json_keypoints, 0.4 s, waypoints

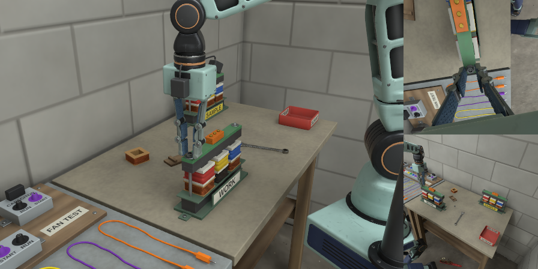R 308 326 174, 1 0 -100, -87 -49 -1, 22. Base. Camera -319 717 530, 76 -51 -40, -56 -83 0
{"arm": {"points": [306.8, 325.3, 294.2, 326.1, 336.1, 174.4, 289.2, 315.5, 174.0]}, "base": [0.0, 0.0, 0.000]}

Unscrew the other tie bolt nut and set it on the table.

{"arm": {"points": [307.0, 325.0, 294.0, 328.6, 322.2, 174.1, 286.9, 329.3, 173.9]}, "base": [-0.1, 0.0, 0.000]}
